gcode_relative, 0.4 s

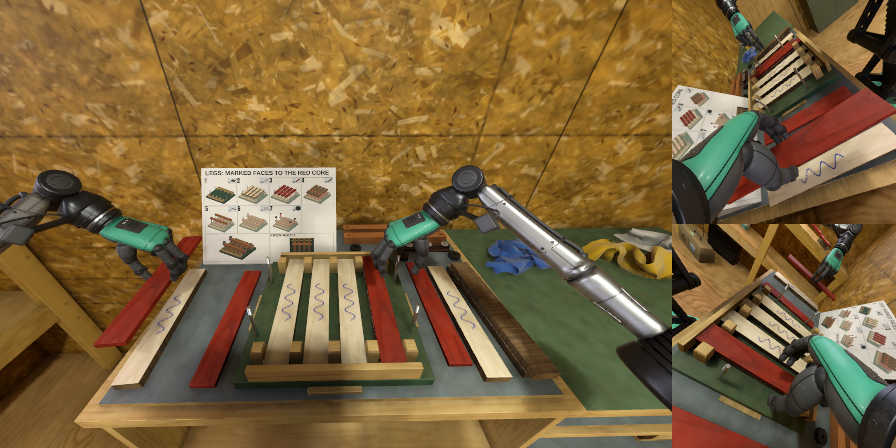R 506 -139 528, 0 0 -100, -2 100 0, 55, tips 15 11 124, 23 82 125, 6 82 126, -10 40 66, -21 39 59. L 496 382 523, 0 -1 -100, -11 99 -1, 41, tips 15 -18 124, 24 -75 125, 6 -75 125, -9 -40 57, -21 -40 52. Base. Head 0 26. Camera 134 1 871, 85 0 -52, 0 -100 0

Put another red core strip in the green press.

T1 G91 G1 X12.5 Y-77.9 Z-10.1 A0.0 B0.0 C0.0 S54.9
T2 G91 G1 X1.3 Y-83.1 Z15.2 A-2.8 B-0.2 C-1.6 S26.8
T2 M100 (thumb) 0.6 -1.0 -0.9
T2 M100 (ring) -0.9 -0.7 -0.7
T2 M100 (little) -0.4 -1.0 -1.0
